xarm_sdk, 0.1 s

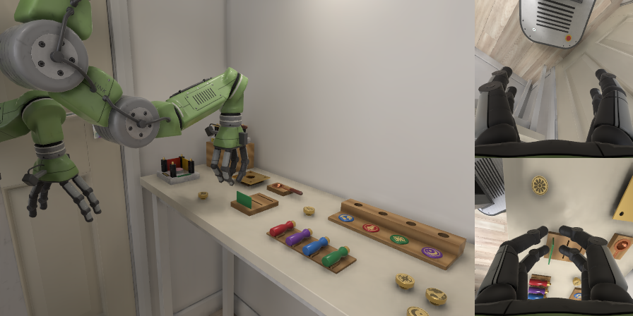R 412 -328 79, 0 1 -100, 94 -33 0, 16, tips 18 -16 146, 18 16 147, -18 16 146, -18 -16 147. L 168 20 30, 10 3 -99, -19 98 1, 126, tips 18 74 147, 18 -74 147, -18 -74 147, -18 74 147. Base. Camera -368 -613 370, 91 31 -27, 32 -95 1
right.set_servo_cartesian([411.5, -327.9, 78.8, -179.8, -0.4, 70.8])
right.set_gripper_position(109)
right.move_thumb(18.4, -16.0, 146.5)
right.move_index(18.4, 16.1, 146.5)
right.move_middle(-18.4, 16.0, 146.2)
right.move_ring(-18.4, -16.1, 146.7)
left.set_servo_cartesian([168.2, 19.6, 29.7, 179.7, 6.0, -169.2])
left.set_gripper_position(850)
left.move_thumb(18.4, 74.0, 146.6)
left.move_index(18.4, -74.1, 146.5)
left.move_middle(-18.4, -74.1, 146.5)
left.move_ring(-18.4, 74.1, 146.5)
base.move(0.0, 0.0, 0.0)

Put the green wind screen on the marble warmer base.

right.set_servo_cartesian([392.9, -364.5, 73.2, -179.8, 0.1, 61.3])
right.set_gripper_position(106)
right.move_thumb(18.4, -15.5, 146.6)
right.move_index(18.4, 15.3, 146.4)
right.move_middle(-18.4, 15.8, 146.7)
right.move_ring(-18.4, -15.9, 146.2)
left.set_servo_cartesian([168.4, 19.8, 29.8, 179.7, 5.9, -169.2])
